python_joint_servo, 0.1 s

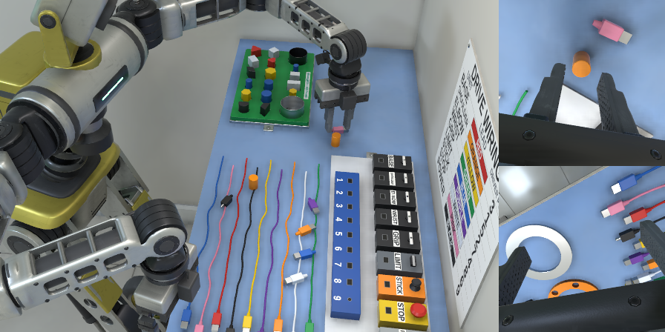R joints 101 72 -91 115 -83 97 -136, 381 -315 982, 0 0 -100, 0 100 0, 110. L joints 91 56 -93 90 90 -87 -20, 482 314 911, 0 0 -100, 81 58 0, 34. Torso joints 378. Base. Camera 680 -759 1800, -26 68 -69, 93 36 0
right.servo_j([1.764, 1.251, -1.591, 2.007, -1.446, 1.693, -2.379])
right.gripper.move(0.110)
left.servo_j([1.584, 0.979, -1.629, 1.573, 1.578, -1.524, -0.353])
left.gripper.move(0.034)
torso.move(0.378)
base.move(0.000, 0.000, 0.000)

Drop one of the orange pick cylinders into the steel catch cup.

left.servo_j([1.576, 0.979, -1.631, 1.572, 1.574, -1.515, -0.354])
